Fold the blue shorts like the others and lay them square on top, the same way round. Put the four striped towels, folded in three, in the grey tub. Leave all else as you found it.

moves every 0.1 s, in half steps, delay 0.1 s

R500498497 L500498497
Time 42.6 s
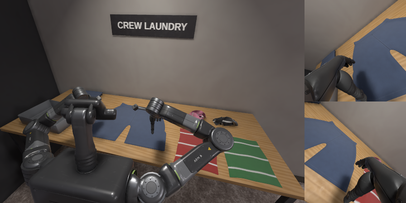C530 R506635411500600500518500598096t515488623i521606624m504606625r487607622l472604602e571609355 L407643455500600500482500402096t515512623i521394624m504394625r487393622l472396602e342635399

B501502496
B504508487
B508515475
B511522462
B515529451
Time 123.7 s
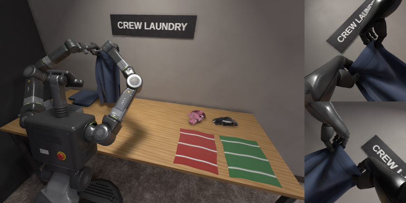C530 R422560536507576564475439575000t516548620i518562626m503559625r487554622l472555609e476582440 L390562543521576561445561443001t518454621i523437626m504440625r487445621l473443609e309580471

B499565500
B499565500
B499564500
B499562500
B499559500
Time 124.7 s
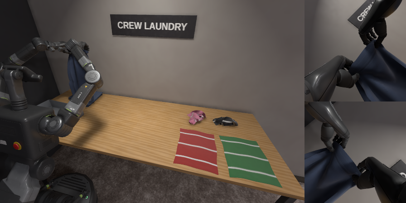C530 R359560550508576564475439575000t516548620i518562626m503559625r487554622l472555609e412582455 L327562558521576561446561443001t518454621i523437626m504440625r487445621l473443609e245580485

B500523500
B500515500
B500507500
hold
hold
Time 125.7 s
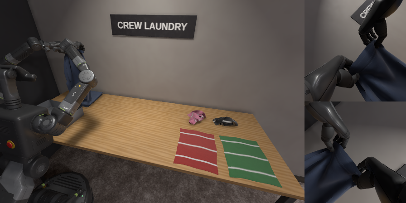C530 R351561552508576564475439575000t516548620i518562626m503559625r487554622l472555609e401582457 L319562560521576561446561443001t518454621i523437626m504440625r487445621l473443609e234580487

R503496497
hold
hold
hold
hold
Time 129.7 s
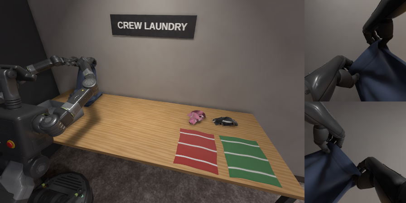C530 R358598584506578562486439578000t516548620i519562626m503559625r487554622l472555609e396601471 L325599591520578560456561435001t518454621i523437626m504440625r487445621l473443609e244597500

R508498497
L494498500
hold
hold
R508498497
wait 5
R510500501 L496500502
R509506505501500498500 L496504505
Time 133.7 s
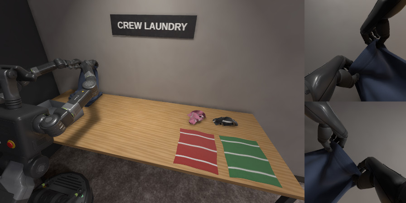C530 R359603589507576565480438576000t516548620i518562626m503559625r487554622l472555609e395604472 L327604596520576562450562440001t518454621i523437626m504440625r487445621l473443609e246601502

R492446448496500499500 L489448448499502502500e476468482
R492446448 L489446448497502503500
R492444448 L488446450
R492446448 L490446451m501509496
R492446451497500500500 L491446452497502500500
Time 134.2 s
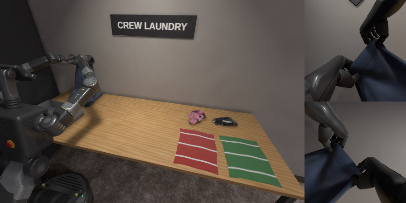C530 R356590576507577563480439577000t516548620i518562626m503559625r487554621l472555609e400596467 L324591584520577560448561440001t518454621i523437626m504440625r487445621l473443609e240593497

R495444451 L491444452
R494440452497500500500 L491442452499500502500
R494438452 L491438452499500502500e497466479
R494438452497500500500 L491438452
R494438455 L491436455497500500500
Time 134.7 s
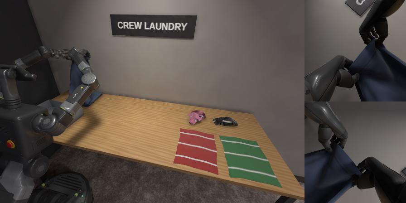C530 R354576565507578562480440578000t516548620i518562626m503559625r487554621l472555609e401589462 L322578572520578559448560439001t518454621i523437626m504440625r487445621l473443609e237587493

R494438455 L491438455
R494442455497500500500 L493440454499500502500
R494444452 L492442451497500503500
R494446449497500500500 L491444450496500502500
R492450445496502502500 L491450447496500502500
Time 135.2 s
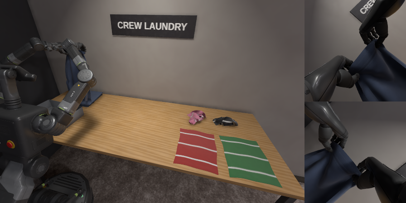C530 R352562554507579560479442579000t516548620i518562626m503559625r487554621l472555609e399580458 L319563561520580557447558438001t518454621i523437626m504440625r487445621l473443609e237579488

R492454442493502502500 L490456444496500502500e500472476
R494462447 L491462447494500500500
R494470452494500500500 L491468452494500500500
R497478463 L495478464496500502500
R498486475496500502500 L495484472496500502500
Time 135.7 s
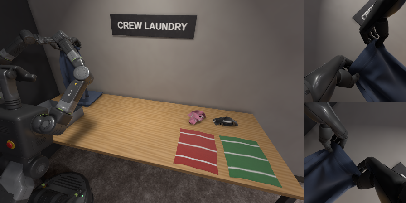C530 R349552541506582557480445581000t516548620i518562626m503559625r487554621l472555609e398574453 L317553548519582554447555435001t518454621i523437626m504440625r487445621l473443609e236574482

R500492484
L498494493
hold
hold
hold
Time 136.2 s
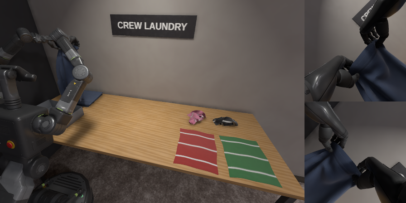C530 R349550538506583555481447582000t516548621i518562626m503559625r487554621l472555609e397573451 L316552545519583552447553434001t518454621i523437626m504440625r487445621l473443609e236572481

B499497500
B496491500
B494483500
B491476499
B489470499
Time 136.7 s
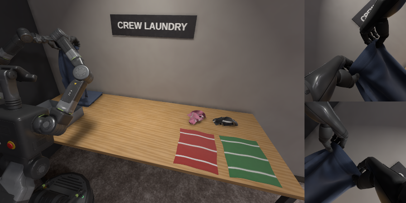C530 R351550536506583555480447582000t516548621i518562626m503559625r487554621l472555609e401573449 L318552544519583552447553434001t518454621i523437626m504440625r487445621l473443609e240572479

B487465499
B486459499
B484454499
B482449499
B480445499
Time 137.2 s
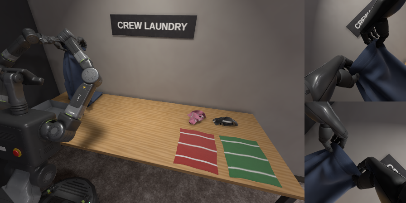C530 R370550523506583555481447582000t516548621i518562626m503559625r487554621l472555609e419573437 L338552531519583552446553435001t518454621i523437626m504440625r487445621l473443609e258572467

B478442499
B477438499
B477436499
B477435499
B476434498
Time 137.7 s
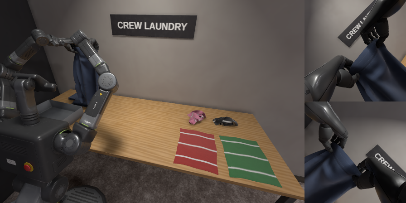C530 R400550503506583555481447582000t516548621i518562626m503559625r487554621l472555609e448573417 L368551511519583552446553435001t518454621i523437626m504440625r487445621l473443609e287572448

B475432498
B475432499
B476434499
B477436499
B478438499
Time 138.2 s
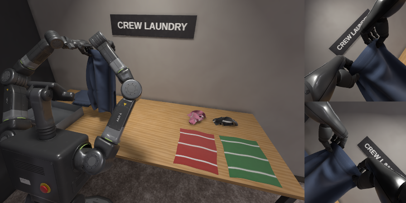C530 R434550481506583555482446582000t516548621i518562626m503559625r487554621l472555609e481573394 L401551489520583552446553435001t518454621i523437626m504440625r487445621l473443609e320572426

B479441499
B480445499
B481448498
B483453499
B485458499
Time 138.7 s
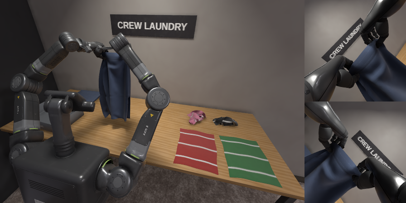C530 R462550462507583555482447583000t516548621i518562626m503559625r487554621l472555609e509573375 L430552470520583552445553435001t518454621i523437626m504440625r487445621l473443609e348572408

B486463499
B489469499
B491475500
B493481500
B496488500
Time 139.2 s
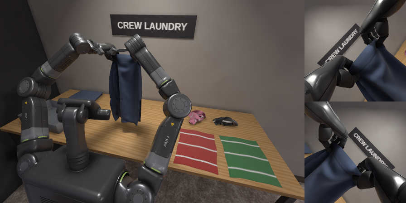C530 R480550450507583555483446583000t516548621i518562626m503559625r487554621l472555609e526573363 L447552458520583552445553436001t519454621i523437626m504441625r487445621l473443609e365572396

hold
hold
hold
hold
hold
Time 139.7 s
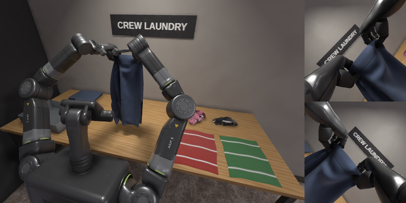C530 R482550449507583555482447583000t516548621i518562626m503559625r487554621l472555609e529573361 L449552457520583552445553435001t519454621i523437626m504441625r487445621l473443609e368572395

hold
hold
hold
hold
R500498497 L500498497
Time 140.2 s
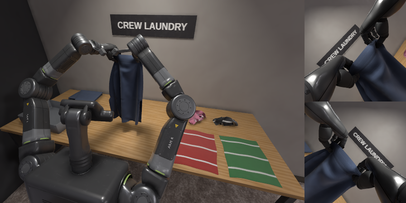C530 R482550449507583555482447583000t516548621i518562626m503559625r487554621l472555609e529573361 L449552457520583552445553436001t519454621i523437626m504441625r487445621l473443609e368572394

hold
Ll500501500
hold
hold
hold
